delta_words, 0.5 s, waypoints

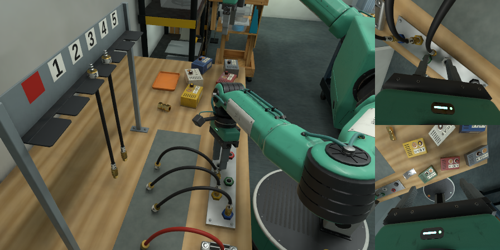R 172 335 999, 0 100 0, 35 0 94, 110. L 119 581 523, -5 95 -30, -26 28 92, 45. Camera 1450, 2 64 76, 100 -4 0

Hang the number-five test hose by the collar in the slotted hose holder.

R right 1 away 1 tipaway 0 L left 70 up 52 away 34 tipaway 8 cw 2 tipleft 1 open 15
